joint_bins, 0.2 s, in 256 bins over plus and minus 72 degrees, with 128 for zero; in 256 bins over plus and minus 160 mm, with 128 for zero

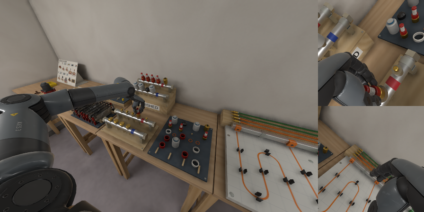R joints 74 139 -43 134 121 -67 27, 401 -365 403, -1 0 -100, 100 0 -1, 96, tips 17 -13 122, 29 106 123, 6 107 125, -18 107 121. L joints 60 85 -64 98 94 -56 2, 603 377 130, -18 8 -98, -89 40 20, 17, tips 17 -29 124, 25 -62 124, 6 -61 125, -13 -41 57. Torso joints 670. Base. Head 22 36. Camera 131 33 581, 75 30 -58, 37 -93 0

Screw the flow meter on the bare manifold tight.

128 127 129 127 128 127 128 255 128 128 128 128 128 128 128 128 128 128 128 128 133 121 129 114 149 115 75 4 128 128 128 128 128 128 128 128 128 128 128 128 124 128 128 128 128 128
